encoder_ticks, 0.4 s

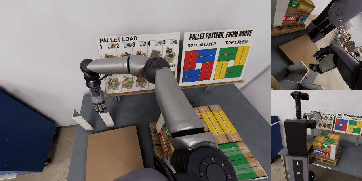R joints 101 14 69 72 -42 -95 -121, 437 13 298, 0 0 -100, -99 13 0, 24, tips 12 21 104, 18 58 106, 3 58 105, -11 59 102. Torso joints 783. Base. Head -23 53. Camera 120 -30 788, 56 -24 -80, -39 -92 0
3192,2208,2836,2868,1568,963,673,24,12,21,104,18,58,106,3,58,105,-11,59,102,783,0,0,2048,1787,2648

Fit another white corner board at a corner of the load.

3152,2193,2808,2868,1545,1016,661,25,13,21,104,18,59,106,3,58,105,-11,59,102,783,0,0,2048,1787,2648
